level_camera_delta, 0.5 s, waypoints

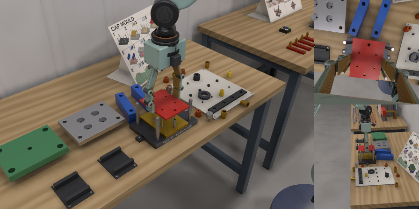R 27 665 921, 0 100 0, 75 0 67, 115. Camera 780, 0 60 80, 100 0 0

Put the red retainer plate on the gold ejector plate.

R500524500500500500490
